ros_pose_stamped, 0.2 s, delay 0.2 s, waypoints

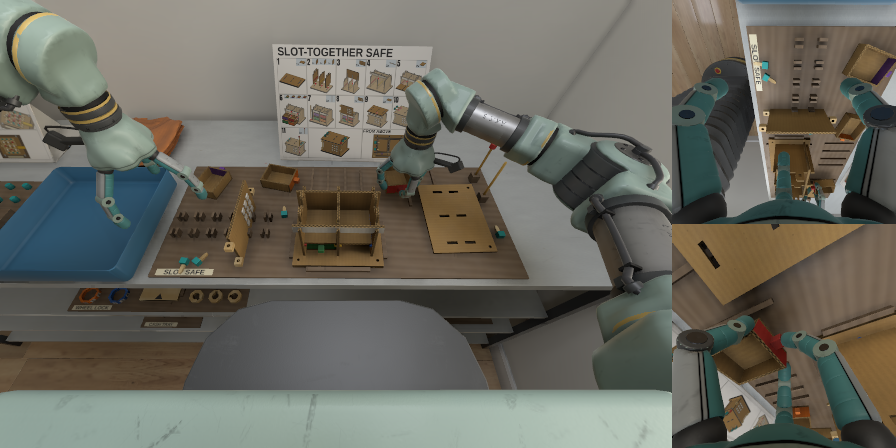R 546 -164 73, 2 0 -100, -58 82 -1, 48, tips 0 -46 146, 4 2 145, -39 23 146. L 426 324 198, 0 0 -100, 87 50 0, 134, tips 0 75 147, 65 -37 146, -65 -37 146. Base. Head 0 54. Camera 99 1 561, 58 0 -82, 0 -100 0
right_pose: {position: {x: 0.5455, y: -0.1643, z: 0.0733}, orientation: {x: -0.303, y: 0.953, z: -0.001, w: 0.009}}
right_gripper: {position: 0.0476}
right_thumb: {thumb_x: 0.0000, thumb_y: -0.0455, thumb_z: 0.1463}
right_index: {index_x: 0.0041, index_y: 0.0023, index_z: 0.1455}
right_middle: {middle_x: -0.0387, middle_y: 0.0232, middle_z: 0.1463}
left_pose: {position: {x: 0.4258, y: 0.3238, z: 0.1976}, orientation: {x: 0.501, y: 0.865, z: -0.002, w: 0.000}}
left_gripper: {position: 0.1336}
left_thumb: {thumb_x: 0.0000, thumb_y: 0.0750, thumb_z: 0.1465}
left_index: {index_x: 0.0645, index_y: -0.0375, index_z: 0.1464}
left_middle: {middle_x: -0.0647, middle_y: -0.0375, middle_z: 0.1464}
base: {forward: 0.0000, left: 0.0000, turn_left: 0.000}
head: {pan: -0.001, tilt: 0.951}

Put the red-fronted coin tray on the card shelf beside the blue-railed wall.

right_pose: {position: {x: 0.5355, y: -0.1643, z: 0.1733}, orientation: {x: -0.307, y: 0.952, z: -0.001, w: 0.008}}
right_gripper: {position: 0.0329}
right_thumb: {thumb_x: 0.0000, thumb_y: -0.0375, thumb_z: 0.1449}
right_index: {index_x: -0.0034, index_y: -0.0022, index_z: 0.1409}
right_middle: {middle_x: -0.0278, middle_y: 0.0154, middle_z: 0.1443}
left_pose: {position: {x: 0.4256, y: 0.3247, z: 0.1975}, orientation: {x: 0.503, y: 0.864, z: -0.002, w: 0.001}}
left_gripper: {position: 0.1341}
left_thumb: {thumb_x: 0.0000, thumb_y: 0.0750, thumb_z: 0.1462}
left_index: {index_x: 0.0648, index_y: -0.0377, index_z: 0.1463}
left_middle: {middle_x: -0.0649, middle_y: -0.0377, middle_z: 0.1463}
base: {forward: -0.0001, left: 0.0001, turn_left: 0.000}
